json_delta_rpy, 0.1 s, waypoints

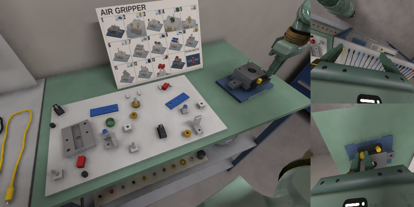R 360 -643 960, 1 1 -100, 1 100 1, 13. L 269 410 1122, 0 0 -100, 0 100 0, 110. Base. Head -29 49. Camera 159 -38 1310, 58 -32 -75, -48 -88 0

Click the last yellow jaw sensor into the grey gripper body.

{"right": {"position": {"x": 0.3, "y": -0.1, "z": -5.4}, "rotation": {"roll": 0.0, "pitch": -0.1, "yaw": 0.0}, "grip": 0.00}, "left": {"position": {"x": 0.0, "y": 0.1, "z": 0.1}}, "base": {"forward": -0.1, "left": -0.1, "turn_left": 0.0}, "head": {"pan": 0.2, "tilt": 0.0}}
